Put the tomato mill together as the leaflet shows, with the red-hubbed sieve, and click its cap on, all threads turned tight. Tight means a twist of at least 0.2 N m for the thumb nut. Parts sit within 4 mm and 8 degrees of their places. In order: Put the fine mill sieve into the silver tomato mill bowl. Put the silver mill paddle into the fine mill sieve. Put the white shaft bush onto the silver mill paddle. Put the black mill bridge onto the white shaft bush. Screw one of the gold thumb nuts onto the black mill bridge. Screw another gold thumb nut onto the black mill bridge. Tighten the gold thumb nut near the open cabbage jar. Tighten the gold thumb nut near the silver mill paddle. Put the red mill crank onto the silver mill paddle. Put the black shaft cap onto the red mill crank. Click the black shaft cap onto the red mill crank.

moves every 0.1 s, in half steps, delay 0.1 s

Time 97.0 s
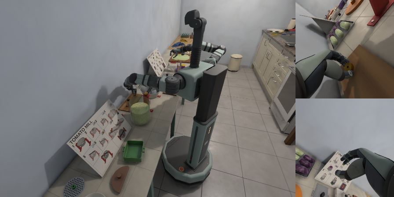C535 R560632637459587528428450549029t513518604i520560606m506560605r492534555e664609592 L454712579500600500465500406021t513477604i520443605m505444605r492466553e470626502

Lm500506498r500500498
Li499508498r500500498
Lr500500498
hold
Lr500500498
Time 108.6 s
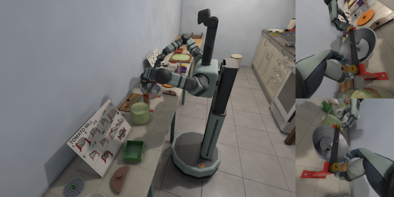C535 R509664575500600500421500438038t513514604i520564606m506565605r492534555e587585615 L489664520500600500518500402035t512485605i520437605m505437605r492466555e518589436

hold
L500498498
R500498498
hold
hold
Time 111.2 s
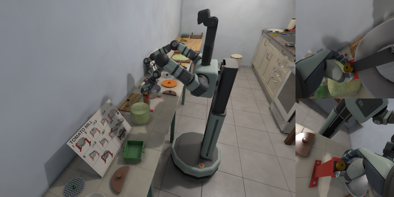C535 R508671574500600499554499416038t513514604i520564606m506565605r492534555e559591592 L488671520500600499600500508035t512485605i520437605m505437605r492466555e520581474

R503500495t500506500i500494500m500495500 Lt500495500i500504500m500505500
Rm500495500 Lt500495500m500505500
Rt500505500i500494500m500495500 Lt500495500i500504500m500505500
Rt500504500i500495500m500495500 Lt501500500i500504500m500504500
Rt500499500i500499500m500499500 Lt500501500i500504500m500503500
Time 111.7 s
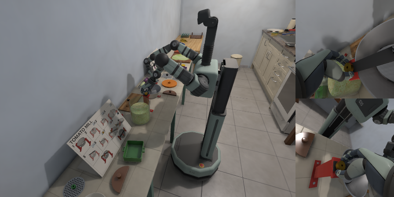C535 R508671574500600499554499416026t513520605i520557606m505558605r492534555e559591592 L488671520500600499600500508026t512481605i520442605m505443605r492466555e520581474

Rt500504499i500498499m500499499 Lt500496499i499500500m500501499
Rt501510497i499495498m500497498r500500498 Lt501490498i499501499m500503498r500500499
R504498499500508500500t501514497i499493498m500495498 L502498498502508500500t501488497i500502499m500503498r500500497
R502498500500542500500r500500497 L502498498500542500500
R502498500500580500500t502513497i499492498m499495499 L500498498500578502500t501489498m500504499
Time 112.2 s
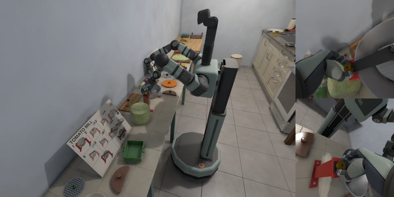C535 R508671574500600500543499410022t511522604i520556605m506556604r492534553e561591595 L488671520501600499600499495022t513479604i520444604m505445604r492466553e519580469

R502498500500598500500r500500498e565500583 L500498500500598502500t500488498i499503500r500500498
R502498500500600500500r500500498 L500498500500602502500t500487497m500505499r500500498
R502498500500600500500t504513497m500496499r500500498 L500498500500602502500i499504499m500505498r500500498
R502500500498602500500 L500498500502602502500t500486496i500506499m500507498r500500498
R500500500498602500500r500500498 L498498500502604500500r500500498e493544444
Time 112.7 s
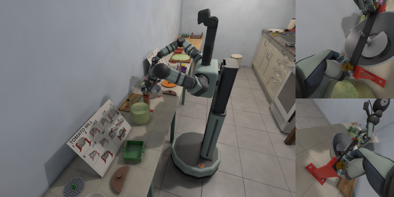C535 R508671574500600500445500416021t511522604i520556605m505555604r492534550e579590614 L488671520500600499549499413021t513478604i520444605m505445605r492466550e517588440

R500500500500600500500 L498498500500604500500r500499498
R500500500500600500500 L500498500500602502500
R500500500500600500500r500501499 L500500500502602502500
R500500498500602500500e473474467 L500500500502604500500
R500500498500602502500 L500500500500604500500t499486496r500499499
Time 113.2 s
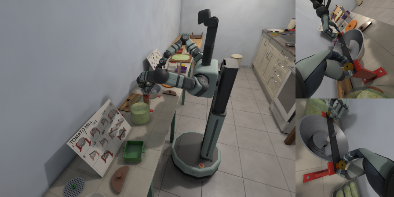C535 R509671575501600500401501485021t512522604i520556605m505555604r492534548e582586613 L488671520500600500467500406021t514478604i520444605m505445605r492465548e513592444

R500500498500598502500 L500500500500600500500
R499500496500596500500r500501499 L500500500500598500500
R497500496500598500500 L500500498500600500500
R497500496500602500500 L502500498500602502500
R499500496500604500500e438500382 L502502500500602502500
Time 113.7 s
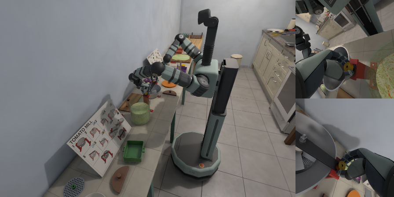C535 R509671575500600499427501569021t511521604i520555605m505554604r492536547e565579588 L488671520500600501405500469021t513477604i520444605m505444605r492464547e513592472

R499500496500602500500e453498369 L502502500498602500500
R499500496500602500500e461508375 L502500498498600500500
R499498496500600500500e465526395 L502500498500598502500e525520577
R499500496500566500500 L502502498500564500500
L502500498498524500500
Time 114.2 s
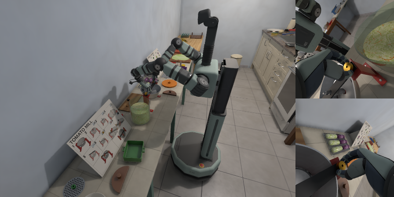C535 R509671574500600500502500600021t511521604i520555605m505555604r492536547e556581562 L488671520501600500413500550021t512477604i520444605m505444605r492464547e520595493

R499498496500504500500t505514496m500495498r500501499
hold
Rt505511498i499495499m500496499 Lt501490498m500506498
Rt501504499i500498499m500498499r500500501 Lt500496499i499502499m500503499
Rt500499500i500499500m500501500r500499501 Lt500500499i500499500m500499500
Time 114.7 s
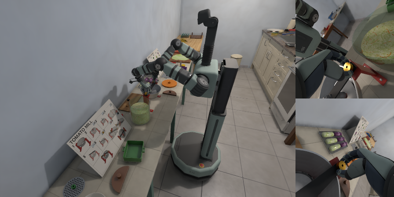C535 R509671574500600500504500600022t511521604i520556605m505556605r492536547e556582561 L488671520501600500414501551022t512478604i520444605m505444605r492464547e520595493

Ri500500499 L500500498t500500499
Rt500499500i500501500 Lt500501500i500499500m500499500
Rt500499500m500501500 Li500499500m500499500
Rt500497500i500503500m500502500 Lt500503501i500497500m500498500
R502500498i500502500m500502500 Lt500502500i500497500m500497500
hold
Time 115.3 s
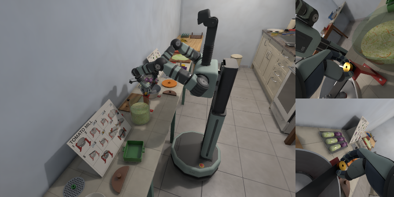C535 R508671574500600500504500600028t511518604i520559605m505559605r492536547e556582561 L488671520500600500414501551028t512481604i520440605m505440605r492464547e520595493

Rm500501499
R504498499500496500500 L504498499500496500500r500501503
R502498502500458500500 L504498499500460500500r500501504
R503498504502416500500m500499500 L504498501500416500500r500501504
R504498501502394500500t501500500m500500501r500499502 L504496499500394500500t501501501r500501505
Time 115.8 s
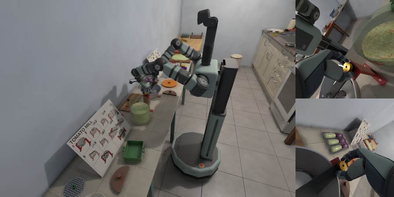C535 R508671574500600500483500598030t511517604i520559605m505560604r492536547e560577565 L488671520500600500405500532030t512481604i520439605m505439605r492465550e517594486

R504496499500388500500i500501500r500499504 L504494499500388500500r500501504
R504496501500388500500m501501501r500498505 L504496501502388500500
R503496504500388500500t501500500r500499505e557486603 L502496502502390500500r500500502
R500498502500392500500r500500504e555492591 L502496502500392500500
R500498500500396502500r500500503 L500498500500396500500
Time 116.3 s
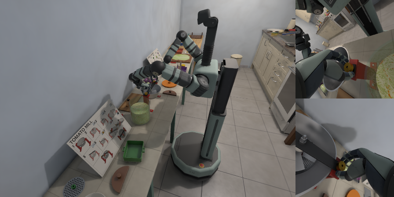C535 R509671574501600500407501536030t512517604i520560605m505561605r492534553e575569587 L488671520500600500424500435031t513482605i520439605m505439605r492466555e514588459

R500498500500394502500 L500498500500396500500
R500500502500390500500 L500498500500392500500
R500500502500388500500 L500498500500388500500
R500498500500388500500 L500498500502390500500e516486470
R500498498500388500500 L500498498502390502500
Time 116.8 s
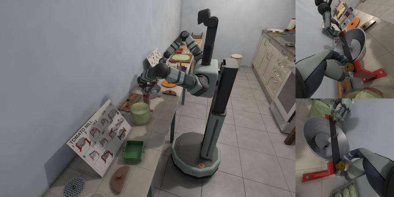C535 R508671574500600500425500433030t512517604i520560605m506561605r492534555e580578604 L488671520501600500524500403031t513482605i520439605m505439605r492466555e518584442

R502500498502390500500 L500500498500392500500
R504500497502394500500 L500498500500394500500e508468572
R504500499500398500500 L502498502500398500500
R504500499500398500500 L502498500500398500500e514476620
R506498499500396500500 L502498500500394500500
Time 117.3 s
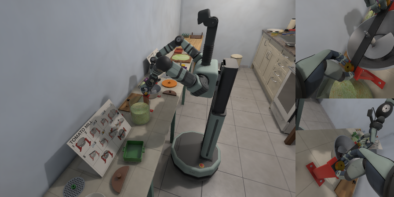C535 R508671574500600500514500401030t512517604i520560605m506561605r492534555e565587598 L488671520500600500593499465031t513482605i520439605m505439605r492466555e522576461

R505498497502394500500 L502500500500392500500
R505500497502390500500 L504502499500388500500
R505500497502390500500 L504502497500386500500e534524620
R504500497502388500500 L504502497500386500500e539530613
R504500499502406498500 L504500499500406500500e529532586
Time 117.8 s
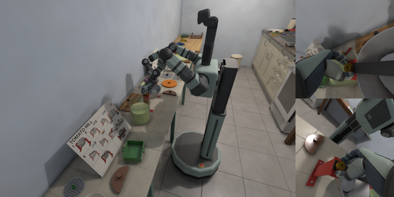C535 R509671574500600500587500451030t512517604i520560605m506561605r492534555e551596580 L488671520500600500585500553031t513482605i520439605m505439605r492466555e531579493

R504500497502450498500 L504500501500448500500
R504498497502486500500
L504498497
hold
hold
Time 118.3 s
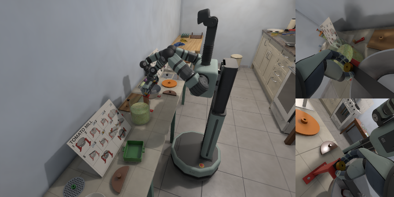C535 R509671574501600500598499483030t512517604i520560605m506561605r492534555e549597575 L488671520500600499562500578031t513482605i520439605m505439605r492466555e532581499

hold
R504500497
hold
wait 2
R504496499t501501500i500499500m500498500 L502498498t500497500i500502500m500502500
Rt501505500i500496500m500495500 Lt500494500i500505500m500505500
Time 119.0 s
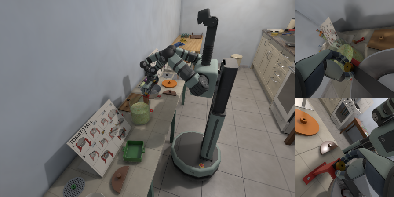C535 R509671574501600500598500482029t512518604i520560605m506560605r492534555e549597575 L488671520500600499563500578029t513481605i520440605m505440605r492466555e532581499

Lm500505500
Ri500496500m500496500 L502498498t500497499i499500500m500501499
Ri500501500m500500499 Lt501492498i499501500m500501499r500500499
Rt501508498i499498499m500497498r500500498 Lt501486496i499504499m500504498r500500497
Rt501515496i499495499m499495498 Lt501482495i499507498m500506498
Rt501516495i499494498m499494498r500500497
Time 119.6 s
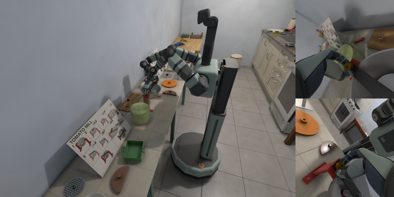C535 R509671574500600500598500482023t513521604i520557605m506556604r492534554e549597575 L488671520500600499563500578022t513478604i519443605m505443605r492466554e532581499

R504498497500508500500t501517495i499493498m500493498 L501498496500506500500t501482495i499508498m500507498r500500498
R504498497498546500500m500493498r500500498 L501498496500546502500r500500498
R504500497498588500500t502516496r500500498 L499498496500588502500i500507498r500500498
R504500497500608500500r500500498 L501498496500608500500r500500498
R502500498500610500500r500500498 L499500496500612500500
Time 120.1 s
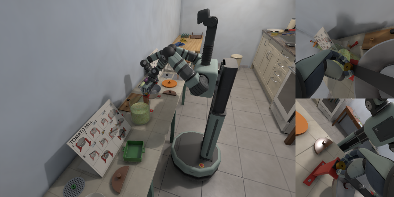C535 R509671574500600500582499443021t512522604i519556604m505555605r492534551e554594586 L488671520500600499589500545021t513478605i520444605m505444605r492466551e532574489

R499500496500610500500 L500500498502612500500r500500498
R500500498500608500500r500500498 L500500498502610502500
R500500498498606500500 L500500498502606502500e479496394
R500500498498602502500 L500500498502602502500r500499499e483506405
R500500500500604502500r500501499e563468538 L500500500500606500500
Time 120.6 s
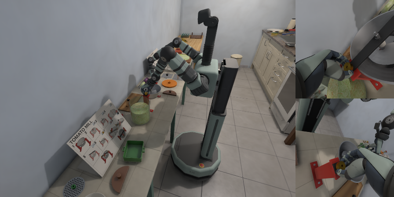C535 R509671574500600500486500401021t512522604i519555604m505555605r492534548e570584600 L488671520500600500581500441021t513478605i520444605m505444605r492466548e527570462

R500500500500608500500 L500500500500610500500
R500500500498610500500 L500500500502612502500
R500500500498610500500 L500500500502612502500r500499499
R500500500500612500500r500501499 L500500500500614500500
R502502502500612500500 L500500502500614500500
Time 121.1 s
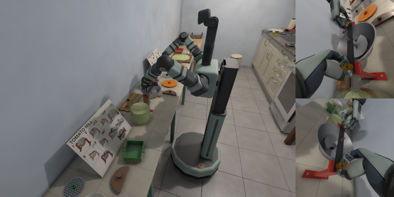C535 R509671574501600499413500451021t512522604i519556604m505555605r492535548e581575602 L488671520500600500503500400021t513478605i520444605m505444605r492465547e520580452

R502502502500610502500e471470434 L502500502500612500500
R502500502500606502500 L504500499500606500500
R502500500500604500500 L504500501500604500500
R502500500500606500500 L504500499500604502500t501485496
R502500500500608500500 L506500499500606502500t502483494
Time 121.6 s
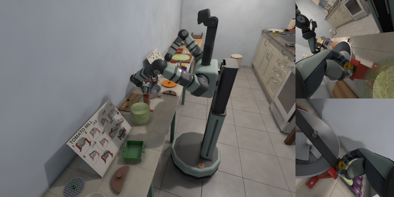C535 R509671574500600500411500546021t513522604i519556605m505555605r492536547e570569578 L488671520500600501417501444021t513477605i520443605m505444605r492464547e514590470

R504500501498612502500 L506500499498610500500t502483495m500507497
R504500501498612502500 L506500499498610500500t501485495
R504500501500612500500e446556443 L506500499498610500500t501483495
R506500499500592500500t501509498i500496499m500496498 L506498499498590500500t500490498i499504499m500504499
R506500499500550500500t500501500i500499500m500499500 L504498499498548500500t500499500i500499500m500500501
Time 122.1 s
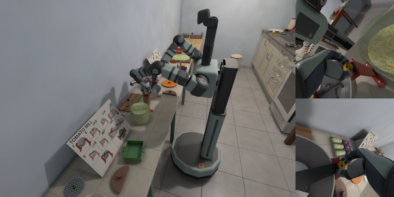C535 R509671574500600500491500600021t513522604i519556605m505555605r492536547e558579560 L488671520500600500409500540021t513478604i520444605m506444604r492464547e516598490

Rt500499500i500501500m500501500 Lt501500500m500499500
Lt500501500i500499500m500499500
Rt500499500i499501500m500501500 Li500499500m500499500
Rm500501500 Lt500500499i500498500m500498500
Rt500498500i500502500m500502500 Lt500501499i500498500m500497500
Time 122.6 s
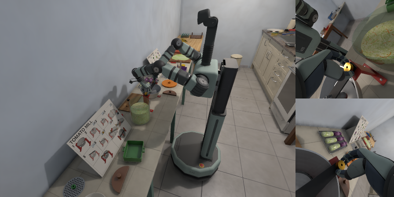C535 R509671574500600500504500600025t513520605i519559605m505557605r492536547e557580559 L488671520500600500414500551026t513480605i520441605m506441605r492464547e517598491

Rm500502500 Li500499500m500498500
Lt500501500
Rt500499500m500502500r500499503
R500498502500478500500t500499500m500502500r500499504 L504498499500478500500
R500496502500436500500r500499504 L504498499500436500500t500501500r500501503
R502496502500402502500r500499505 L502496500500402500500i500499500r500502505
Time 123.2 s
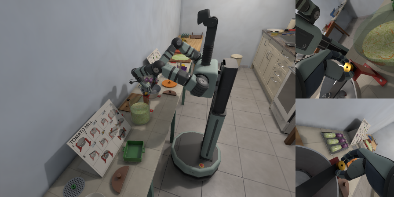C535 R509671575501600500483500598029t513518604i520560605m505560605r492534550e559576561 L488671520500600500405501532029t513481604i520440605m506440605r492464548e515597487

R502496500500390502500r500499505 L502496500500390500500r500502505
R502498500500390500500 L502496500500390500500r500501505
R500498500500388500500 L502498500500390500500r500500504
R500500500500390500500 L502498502502392500500e509460414
R500500502500394502500 L500498502502394500500
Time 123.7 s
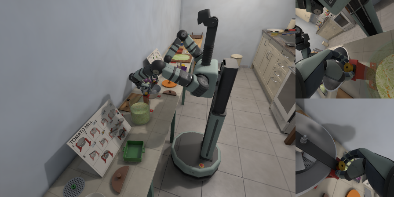C535 R509671574501600500407501536030t513518604i520560605m505560605r492533555e573569584 L488671520501600500424500435030t513482604i520439605m506440605r492466555e514587465

R500498502500396502500 L500498500500396500500
R500498500500394500500 L500498500500396500500
R500500500502388500500 L502498500500392502500
R500500500502386502500 L502498500500388502500e526470468
R502498498500388502500 L500498498500388500500
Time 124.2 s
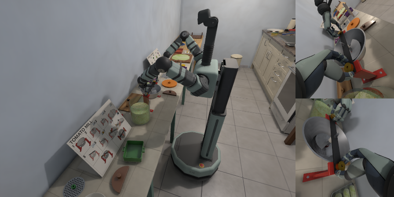C535 R509671574500600500426500433030t513518604i520560605m505560605r492534555e581577604 L489671520500600500524500403030t513482604i520439605m506440605r492466555e521578450

R502498498500388500500 L500500498500388500500
R502500498500388500500 L500500500500390500500
R504500497500392500500 L500498500500394500500e523474585
R506498499502396500500 L502498500500396500500
R505498497502396500500 L502498500502396500500
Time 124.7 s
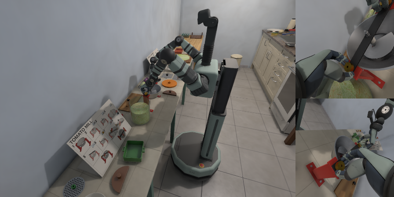C535 R508671574500600500507500400030t513518604i520560605m505560605r492534555e567586599 L488671520501600499591499458030t513482604i520439605m506440605r492466555e529570467

R505498497502394500500 L502498500500392502500
R505500497502394498500 L502498498500390500500
R504500497502390498500 L502500498500388500500e504542591
R504500497502390500500 L502502498500388500500
R504500497502394500500 L504502497500392500500
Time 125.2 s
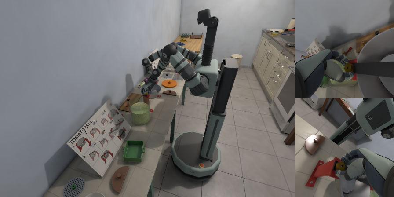C535 R509671574500600500588500453030t513518604i520560605m505560605r492534555e552596582 L488671520500600500584500555030t513482604i520439605m506440605r492466555e534576493

R504500497502432500500 L504498499500430500500
R504498499500474500500 L504498499500472500500
R504498499500496500500 L504498497
hold
hold
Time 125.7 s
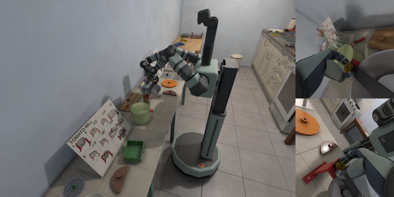C535 R509671574500600500598500483030t513518604i520560605m505560605r492534555e549597575 L489671520500600500562500578030t513482604i520439605m506440605r492466555e534581500

hold
hold
L501500496
R504498499
hold
hold
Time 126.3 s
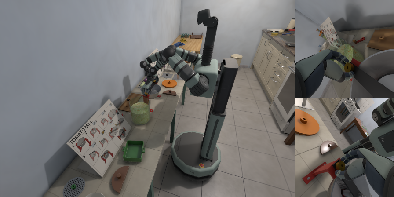C535 R509671574500600500598500482030t513518604i520560605m505560605r492534555e549597575 L488671520500600500562500578030t513482604i520439605m506440605r492466555e534581499

L502498500
Rt500502500m500499500 Lt500499500i500501500m500501500
Rt500505500i500496500m500496500 L502498500t500496500i500504500m500505500
L502498500
Rt499500500m500496500 Lt500496500i500504500
R504498497t500502499i500501500m501500500 Lt500499500i500499500m499500500
Rt501507498i500499499m500499499r500500499 Lt500493499i499501500m500502499r500500499
Rt501511498i500497500m500497499r500500497 Lt501488497i499504499m500505498r500500497
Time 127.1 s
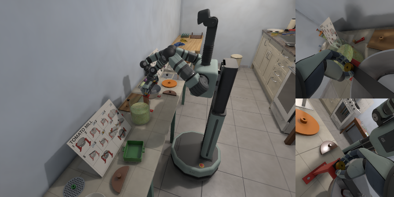C535 R509671574500600500598500482024t513520604i520558605m506557605r492534555e549597575 L488671520500600500562500578024t513480604i520442605m505444605r492466555e534581499

Rt501508499i500498500m500498499 Lt501485496i499506498m500506497
R504498497500508500500t501509498i500498500m500497499 L502498498500508500500t502484496i499507499m500508498
R504498497500546500500t501511497i499497499m500497499r500500498 L502498498500546500500t502484495i499507498m499508497r500500498
R504500497500588500500t501512497i499496499m500496499r500500498 L500498498500588502500r500500498
R504500499498608500500t502514497i499495499m500495499r500500498 L502500498500610502500r500500498
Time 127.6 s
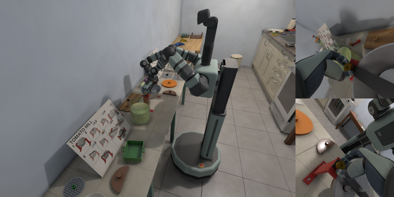C535 R509671574500600500588500452022t512522604i520557605m505556604r492534551e552596582 L488671520500600499584500554021t513478604i519445605m505446604r492466551e534576494

R504500499498612500500t502515496i499494499r500500498 L502500498500612502500t501483495m500506498r500500498
R502500498500612500500t503517495m499495498r500500498 L502500498502610500500
R502500498500610500500r500501498 L500500498502608500500t499484496r500500498
R502500498498608500500t504516495 L500500498500606500500t499486496i500506499r500499498e470500392
R502500498498604500500i499495498r500501499e563468551 L500500500500604502500t499487497i500505499m501505498
